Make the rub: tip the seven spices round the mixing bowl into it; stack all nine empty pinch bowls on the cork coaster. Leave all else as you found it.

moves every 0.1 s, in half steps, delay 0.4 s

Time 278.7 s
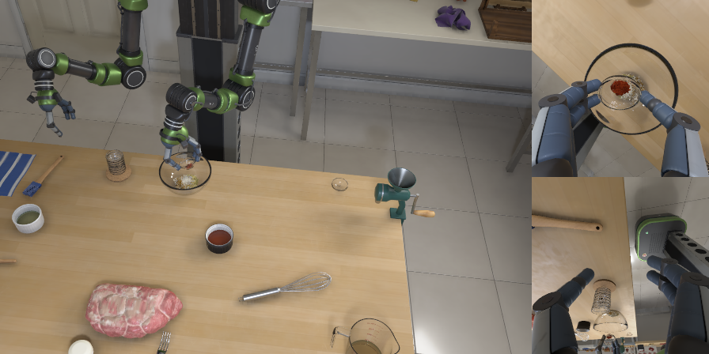C548 R337821598526597496515500599074t500454645i512544646m488545647e385811664 L449821557529595492417521448051t500534645i512466647m488466646e490807633

L504502499454504439500
L501502503449504435500
L498504506447504435500
L493504508447506435500
L489506513449506435500
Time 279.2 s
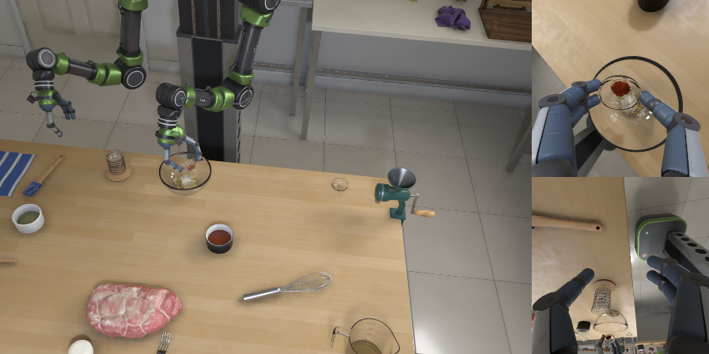C548 R337821598526597496515500599074t500454645i512544646m488545647e385811664 L450821556550583477423531445051t500534645i512466647m488466646e488808636

L487504515449506435500
L484498516447504435500
L484488516447504437500
L484470516447506437500
L487456515446506439500
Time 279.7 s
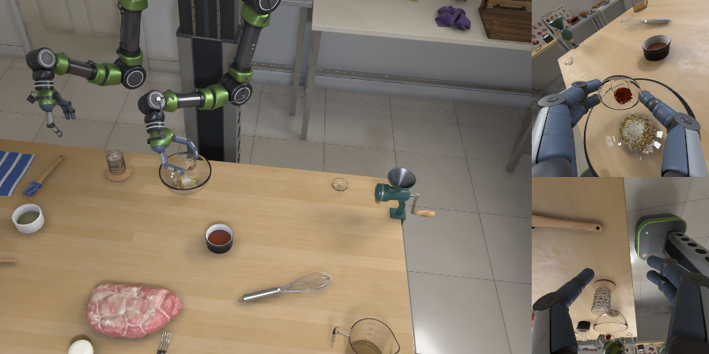C548 R337821598526597496515500599074t500454645i512544646m488545647e385811664 L450821557579538452439542433051t500534645i512466647m488466646e487809643

L489446513451504442500
L493448510458504453500
L496462507474502469500
hold
L501492503496500494500
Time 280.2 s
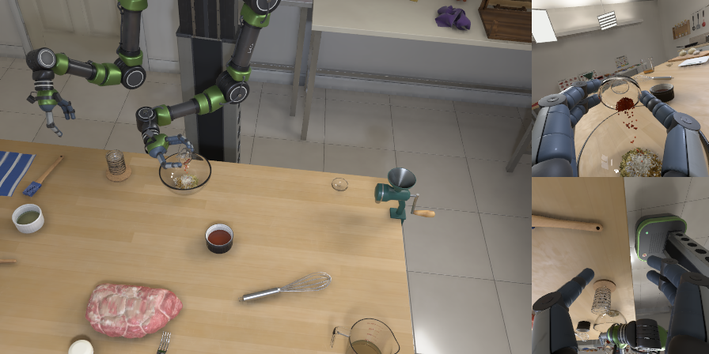C548 R337821598526597496515500599074t500454645i512544646m488545647e385811664 L446815559581479446455538419051t500534645i512466647m488466646e485809645

L503498503
hold
hold
hold
L506504500512500514500
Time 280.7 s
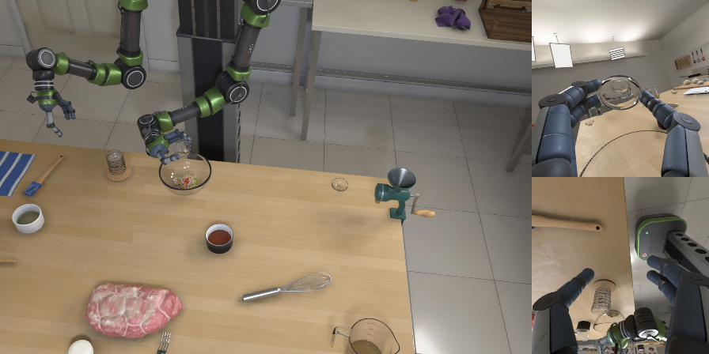C548 R337821598526597496515500599074t500454645i512544646m488545647e385811664 L445809560575457449461533414051t500534645i512466647m488466646e484809645

L509510497526498531500
L511514493541496549500
L504516493552496561500
L477512499560500563500
L449508507564504563500
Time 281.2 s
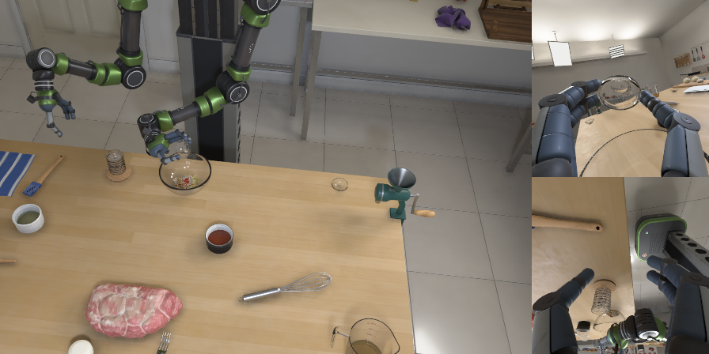C548 R337821598526597496515500599074t500454645i512544646m488545647e385811664 L446809560576462448460534415051t500534645i512466647m488466646e485809645

L422502515565508561500
L406500518567512559500
L397498519567512559500
L395498519567512559500t500492499i500508498
L395498519567512559500
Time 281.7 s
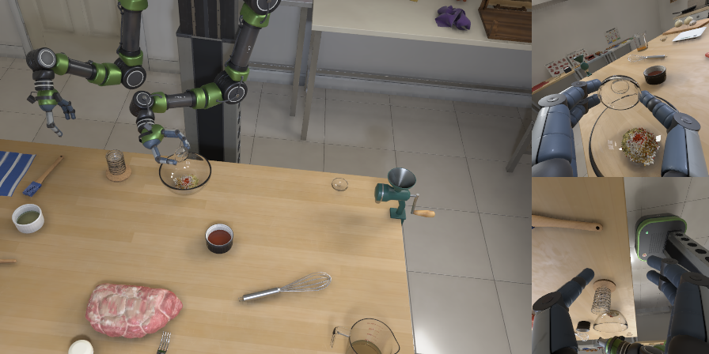C548 R337821598526597496515500599074t500454645i512544646m488545647e385811664 L442814559581518445443545431051t500534645i512466647m488466646e483808644

L397500519569512560500
L398500518569512560500
L398502516569512560500
L400502516569512560500
L402504517568512557500
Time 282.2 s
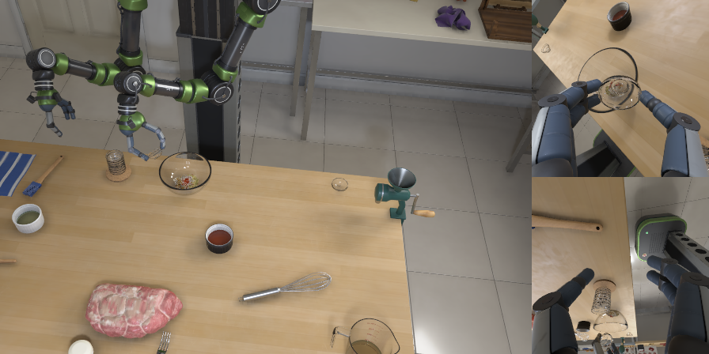C548 R337821598526597496515500599074t500454645i512544646m488545647e385811664 L419816564557573461419542460051t500535645i512467646m488466646e470802635

L411504516563510554500
L422504513554508547500
L445504508541506536500
L467502506526502523500
L484502503515500513500
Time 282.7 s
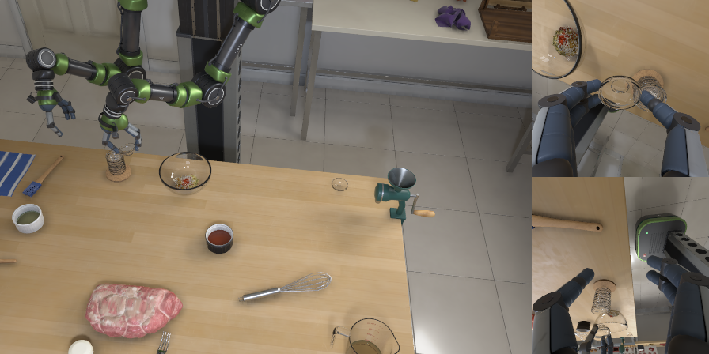C548 R337821598526597496515500599074t500454645i512544646m488545647e385811664 L396817568518598502403518484052t500535645i512467646m488466646e464795622

hold
L499500502
L501500503501500503500
hold
hold
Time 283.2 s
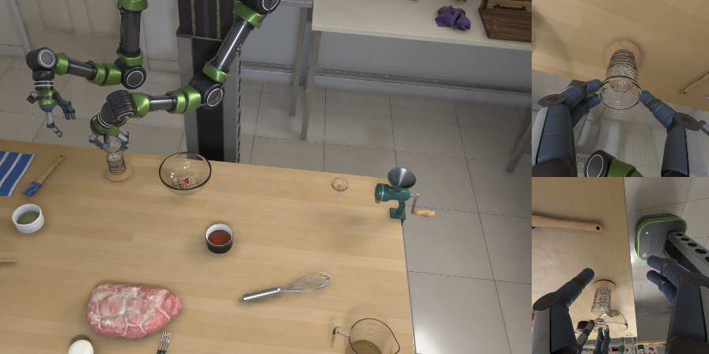C548 R337821598526597496515500599074t500454645i512544646m488545647e385811664 L385818570499597525401501490052t500535645i512467646m488466646e463791615

hold
L502510501
L501524503
L501538503
L501544503498502499500
L502536501
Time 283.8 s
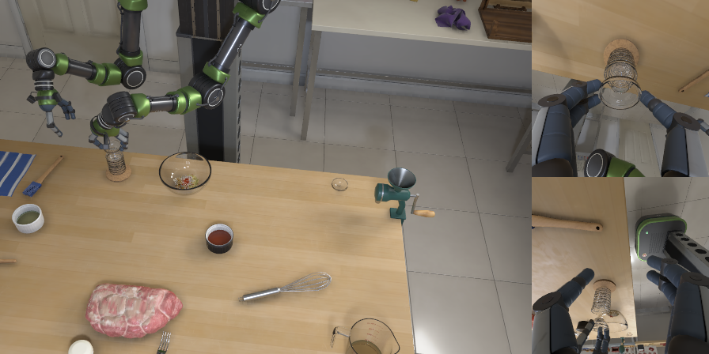C548 R337821598526597496515500599074t500454645i512544646m488545647e385811664 L385818570497597526401500490052t500535645i512467646m488466646e463791615

L503528503t500493499i500506499m500505500
L503516503t500498500i500502500m500502500
L503510503t500501500i500499500m500499500
Lt500502500i500498500m500498500
L502500501t500503500i500497500m500497500
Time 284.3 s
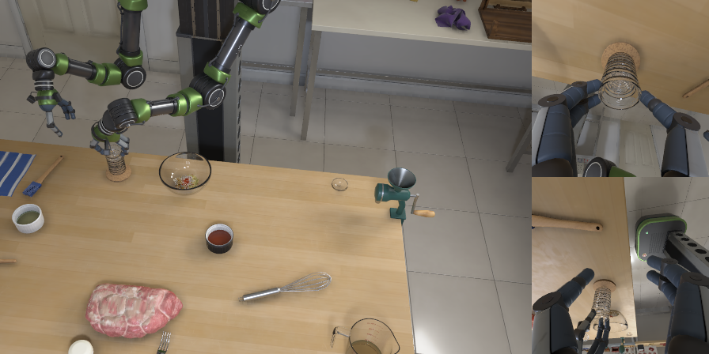C548 R337821598526597496515500599074t500454645i512544646m488545647e385811664 L385825570498597526400500491052t500535645i512467646m488466646e464792616

L502492501t500504500i500496500m500496500
L504482501t500509500i500491500m500491500
L512462502500498500500
L529446501500496500500
L565444500500490500500
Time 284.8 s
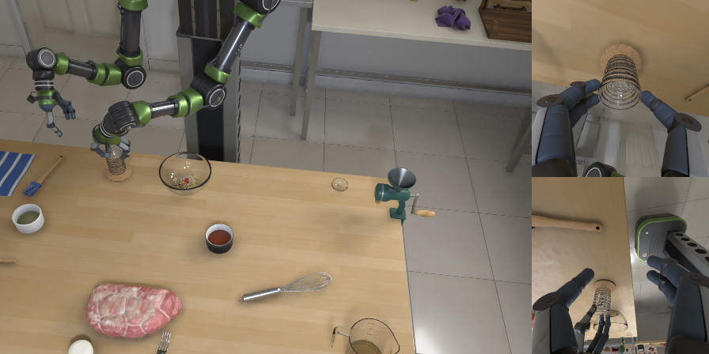C548 R337821598526597496515500599074t500454645i512544646m488545647e385811664 L385828570498597525400500491056t500537646i512464646m488464647e464792616

L606456498500484500500
L640472497500476500500
L657484496502472501500
L665492496502468501500
L667496497503468499500
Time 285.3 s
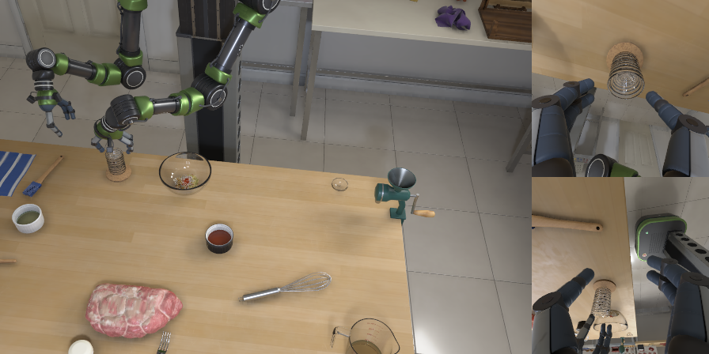C548 R337821598526597496515500599074t500454645i512544646m488545647e385811664 L389820570497597525401500488073t500545646i512456646m488455647e466793616

L666498499501466498500
L666500499501466498500
L667500497501466498500
L667500497501466498500
L667500497501466498500
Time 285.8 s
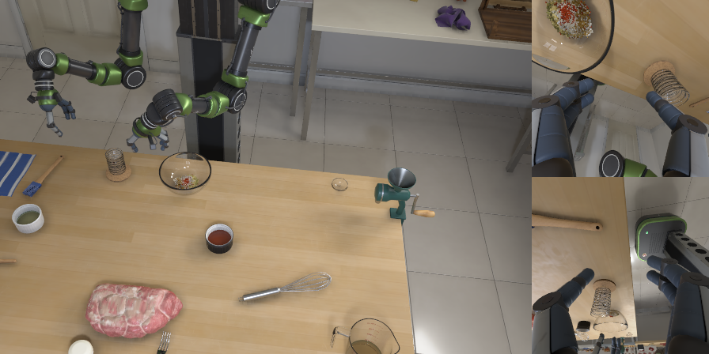C548 R337821598526597496515500599074t500454645i512544646m488545647e385811664 L420816568491597524405499468073t500546646i512456646m488455647e484803624

L667500497501466498500
L667500497501466498500
L667500497501466498500
L667500497501462498500
L667502497501458498500
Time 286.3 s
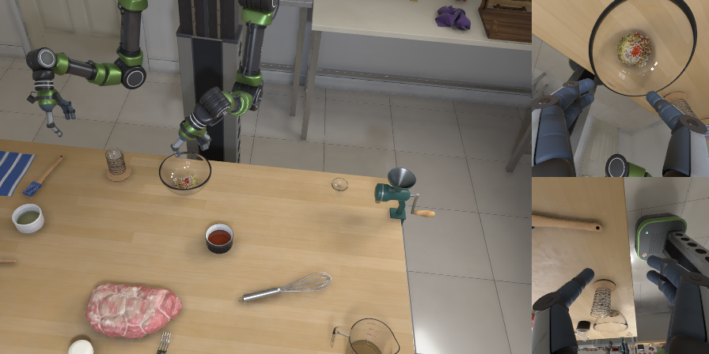C548 R337821598526597496515500599074t500454645i512544646m488545647e385811664 L455816567485597521416499445073t500546646i512456646m488455647e499809634

L667500497501456498500
L667500497501454498500
L667500497501454498500
L667502497501452498500
L667500497501452498500
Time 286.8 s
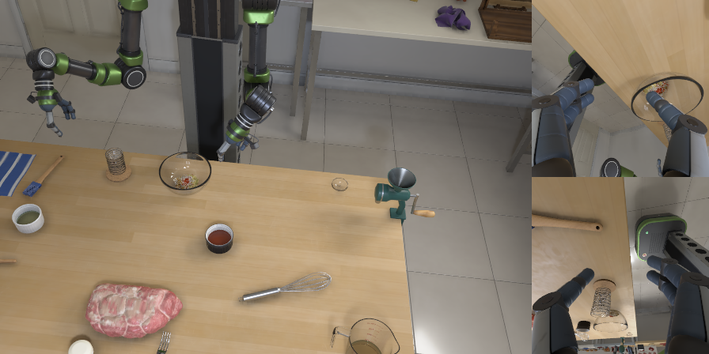C548 R337821598526597496515500599074t500454645i512544646m488545647e385811664 L490816566480596517434499425073t500546646i512456646m488455647e507811641

L669500498501452498500
L669500498499452497500
L667502497499452497500
L665506496501452498500
L659516496501454498500
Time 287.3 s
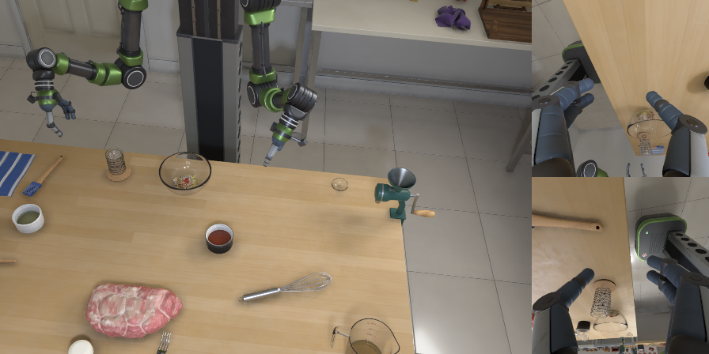C548 R337821598526597496515500599074t500454645i512544646m488545647e385811664 L524816565475596510463500407073t500546646i512456646m488455647e514810640

L644544498501456498500
L626572499501460496500
L608588499499466496500
L589586499499470497500
L565568502499478497500
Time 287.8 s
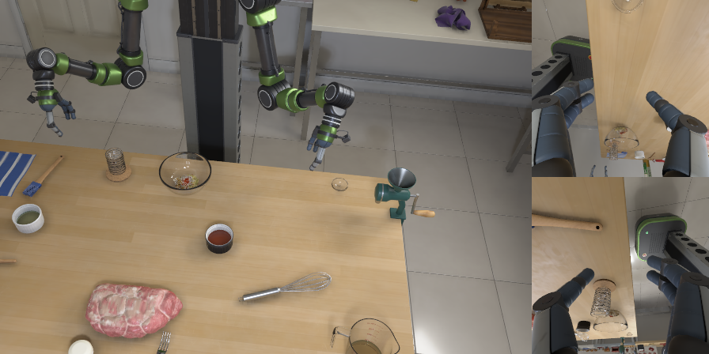C548 R337821598526597496515500599074t500454645i512544646m488545647e385811664 L559817563473596501497500400073t500546646i512456646m488455647e525808636

L542546501499486497500
L523524501
L510510501499496497500
hold
hold
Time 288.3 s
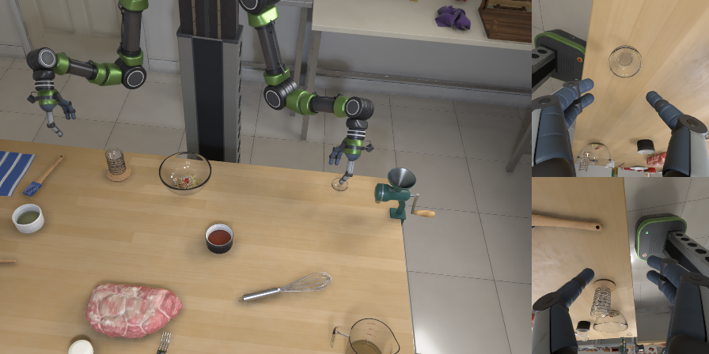C548 R338821598526597496515500599074t500454645i512544646m488545647e385811664 L581833563474596495522501402073t500546646i512456646m488455647e530807636

hold
hold
hold
hold
L497500501
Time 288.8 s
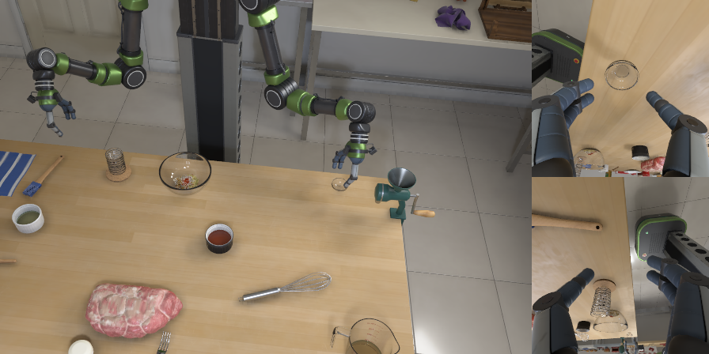C548 R338821598526597496515500599074t500454645i512544646m488545647e385811664 L584836563475597493525500403073t500546646i512456646m488455647e530807637

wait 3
L500510500
L502526501t500496500i500504500m500504500
L503542499t500495500i500505500m500505500
L503552499t500495500i500505500
L503546499500500500500t500495500i500505500m500505500
L500536500t500495500i500505500m500505500
L499520502t500495500i500505500m500505500
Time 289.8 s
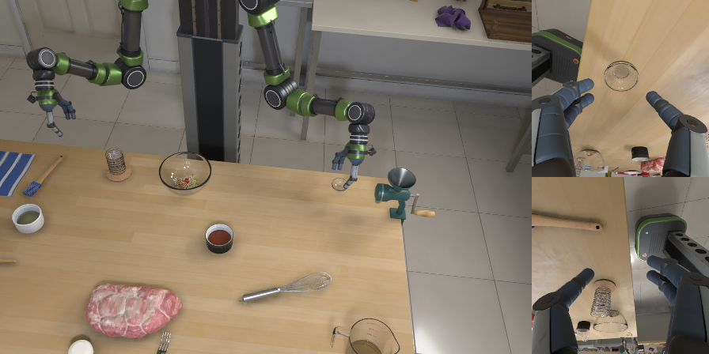C548 R338821598526597496515500599074t500454645i512544646m488545647e385811664 L584838562475597493525500403073t500545646i512456646m488455647e530807637

L499510502500500500500t500495500i500505500m500505500
Lt500495500i500505500m500505500
Lt500499500i500500501m500505500
Lt500497499i500501500m500502499
L499498502t500494499i500504499m500504499
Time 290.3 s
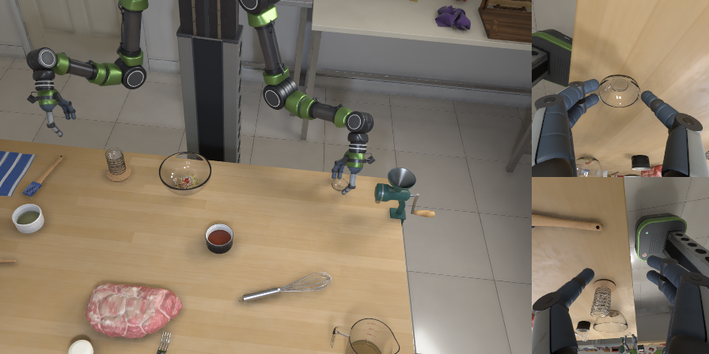C548 R338821598526597496515500599074t500454645i512544646m488545647e385811664 L584847562475597494525500403058t500538646i512463646m488463647e529807637

L499488502t500490498i500507499m500506499
L497472503m500507499
L487442502500504500500i500507499m500508499
L472416503500510500500
L447392502500518500500
L425382503500526500500
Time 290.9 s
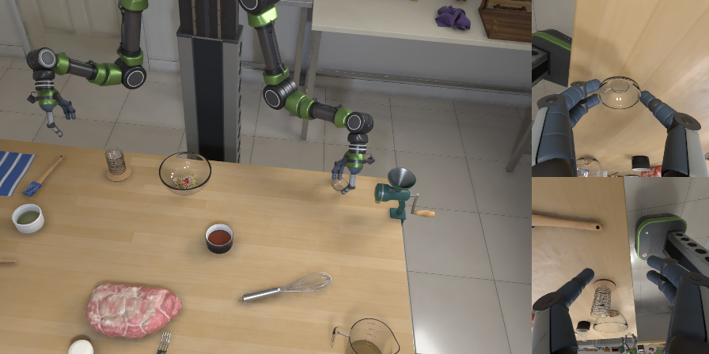C548 R338821598526597496515500599074t500454645i512544646m488545647e385811664 L584847562475597494525500403053t500535645i512465646m488465647e529807637

L406386505500530500500
L393400507501534503500
L374432508501540503500
L357462507501544503500
L344484507501546503500
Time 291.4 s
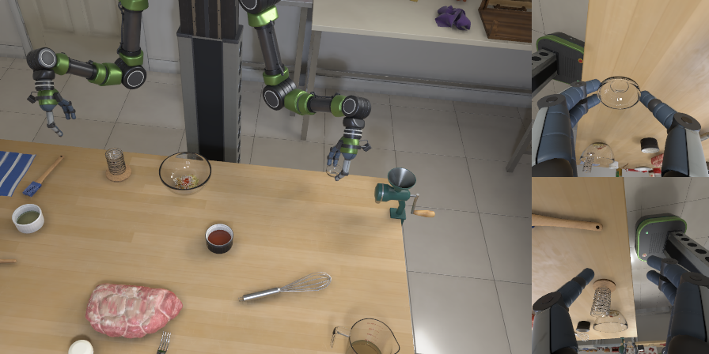C548 R338821598526597496515500599074t500454645i512544646m488545647e385811664 L575827562475597496514500401052t500534645i512465646m488465647e528807636

L338492507499548502500
L336498508499548502500
L336500508499548502500
L336500508501548503500
L336498508501548503500
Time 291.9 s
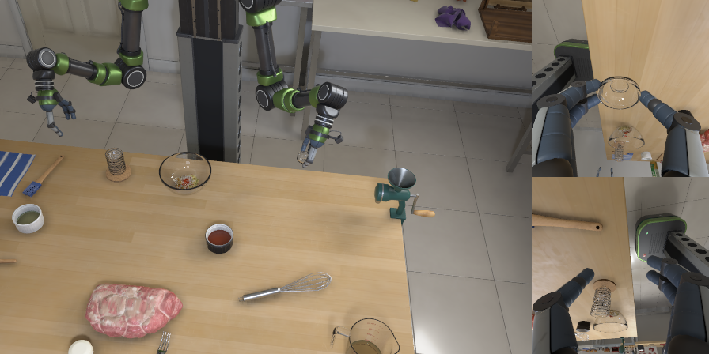C548 R338821598526597496515500599074t500454645i512544646m488545647e385811664 L547816563475597504485500401052t500534645i512465646m488465647e522808636

L336500508501548503500
L336500508499548502500
L336500508499546502500
L335500510499544502500
L335500510501542503500
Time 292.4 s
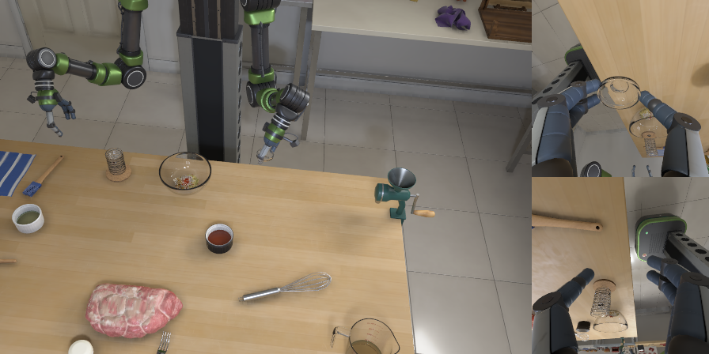C548 R337821598526597496515500599074t500454645i512544646m488545647e385811664 L512816565478597513451501413052t500534645i512465646m488465647e512810640

L336498508499538504500
L336498508499536504500
L336500508499534502500
L334500507501534503500
L334500507501534503500
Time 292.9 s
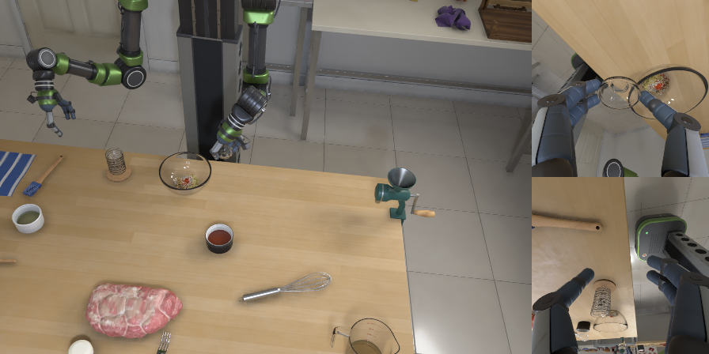C548 R337821598526597496515500599074t500454645i512544646m488545647e385811664 L477816566484597520426501433052t500534645i512465646m488465647e505810639

L334498507499534502500
L335498510499534502500
L335498510499534502500
L335498510499532504500
L336498508499532504500
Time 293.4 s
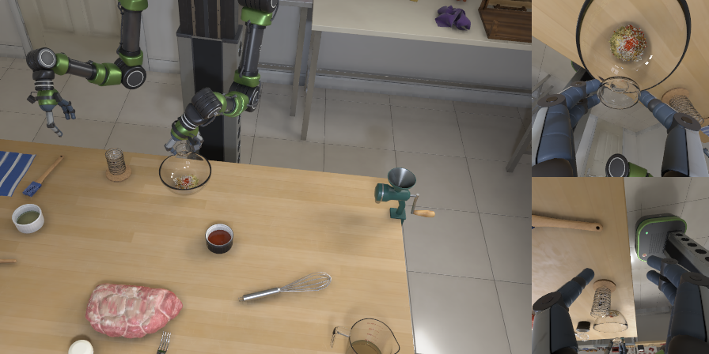C548 R337821598526597496515500599074t500454645i512544646m488545647e385811664 L443816567489597524411501454052t500534645i512465646m488465647e495808631

L340496507499530502500
L353494507499526502500
L374494508499522502500
L408494506499516502500
L442494504
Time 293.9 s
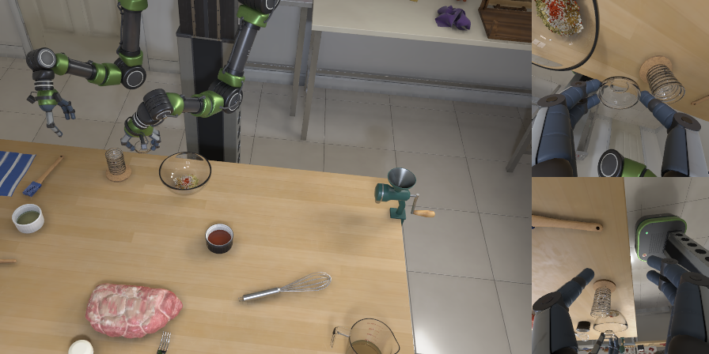C548 R337821598526597496515500599074t500454645i512544646m488545647e385811664 L408816569495597526403501477052t500534645i512465646m488465647e478800621

L470496503499504504500
hold
hold
hold
hold
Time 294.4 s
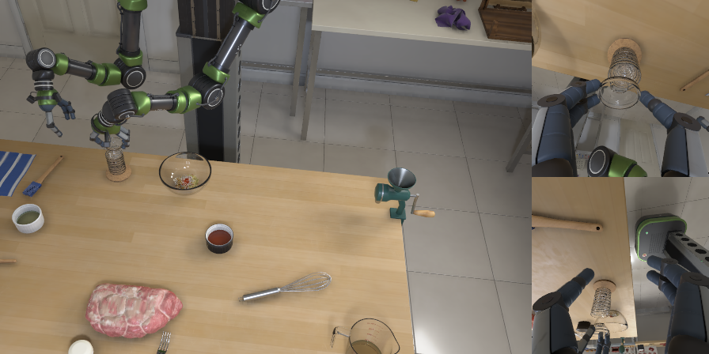C548 R337821598526597496515500599074t500454645i512544646m488545647e385811664 L386815570499596526401501490052t500534645i512465646m488465647e463790614

L501498503
hold
L503498503
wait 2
L504510501
L504522501
L504536501
L504542501
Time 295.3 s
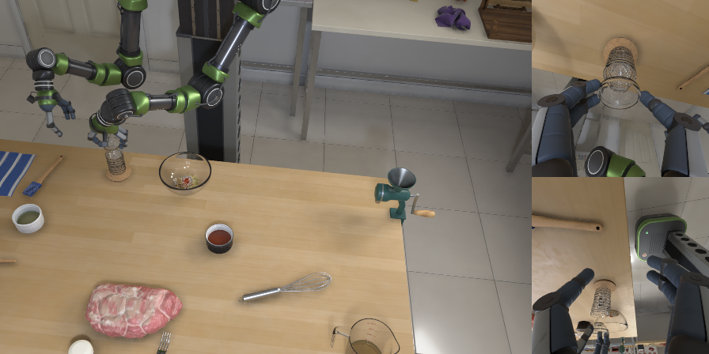C548 R337821598526597496515500599074t500454645i512544646m488545647e385811664 L385815570497597526400500490052t500534645i512465646m488465647e462790614

L504538501
L503528503t500494499i500505499m500506499
L503516503t500498500i500502500m500502500
L503510503t500501500i500499500m500499500
Lt500502500i500498500m500498500
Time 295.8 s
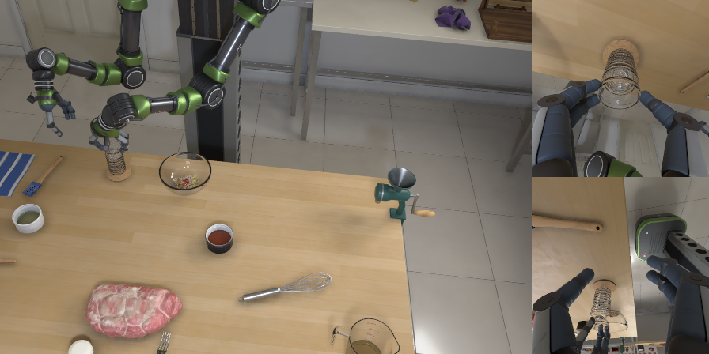C548 R337821598526597496515500599074t500454645i512544646m488545647e385811664 L385820570498597526400500490052t500534645i512465646m488465647e463791615

Lt500503500i500496500m500496500
L502492501t500504500i500495500m500495500
L503482503t500509500i500492500m500492500
L503456509496500499500
L506432521490500499500
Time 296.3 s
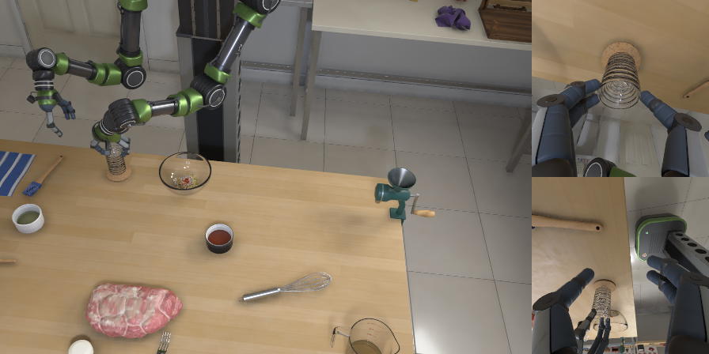C548 R337821598526597496515500599074t500454645i512544646m488545647e385811664 L385825570497597526400500490055t500536645i512464647m488464647e464792616

L509410549478500497500
L514400580463502497500
L519394605451500495500i500499500
L521392616446500493500
L521400612447500494500
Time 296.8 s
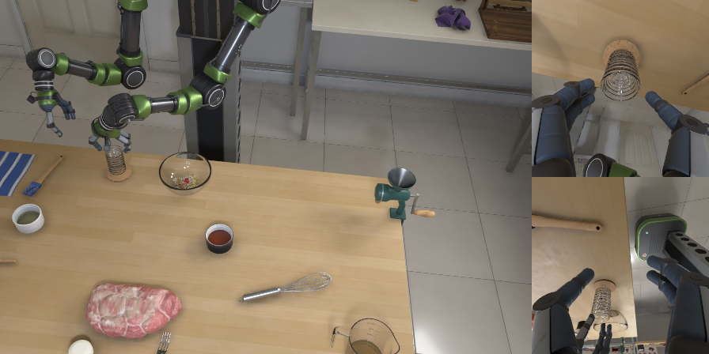C548 R337821598526597496515500599074t500454645i512544646m488545647e385811664 L385819571498597524400500490072t500545645i512456647m488456647e464792616

L519412598456500494500
L517436573468500496500
L512458548478500497500
L509478526
L504490514494500498500
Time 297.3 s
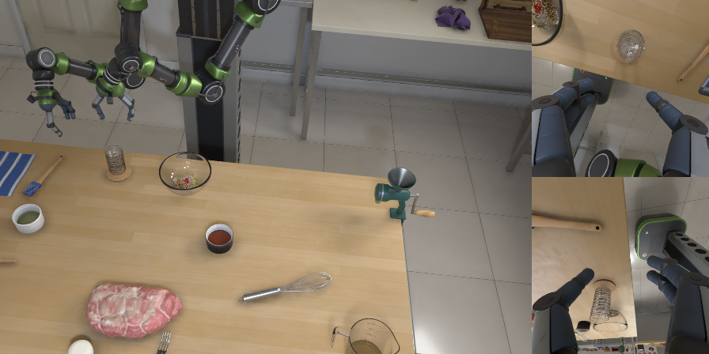C548 R337821598526597496515500599074t500454645i512544646m488545647e385811664 L388798590501600491400500491073t500546645i512455646m488455647e463797631

hold
hold
hold
hold
hold
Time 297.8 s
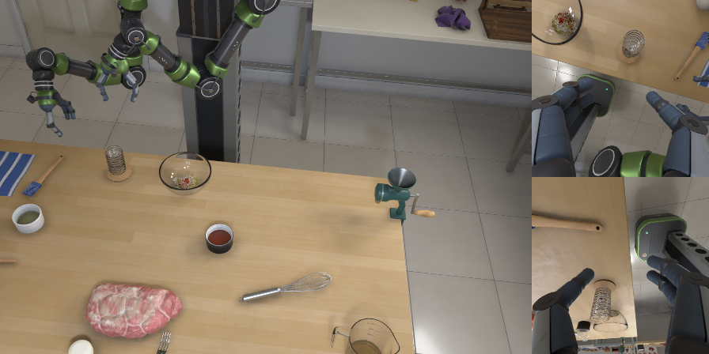C548 R337821598526597496515500599074t500454645i512544646m488545647e385811664 L390789600502597475400500491073t500546645i512455646m488455647e461798638

hold
hold
hold
hold
hold
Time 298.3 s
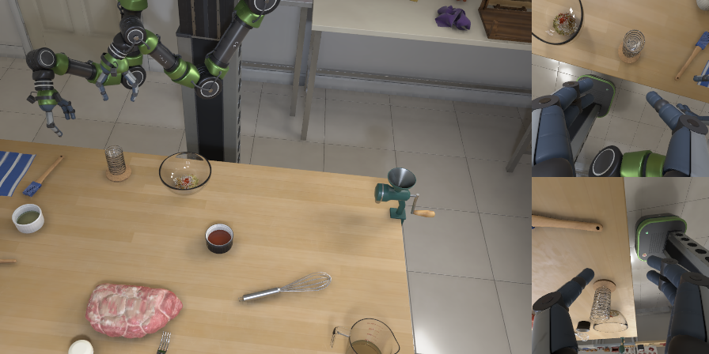C548 R337821598526597496515500599074t500454645i512544646m488545647e385811664 L390789600503597474400501491073t500546645i512455646m488455647e460798638

hold
hold
hold
hold
hold
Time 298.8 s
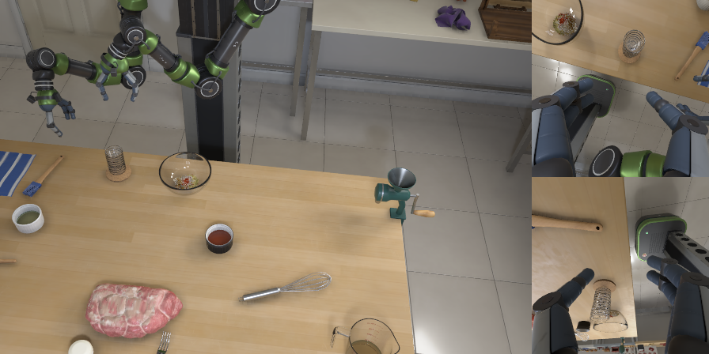C548 R337821598526597496515500599074t500454645i512544646m488545647e385811664 L390789600503597474400501491073t500546645i512455646m488455647e460798638

done
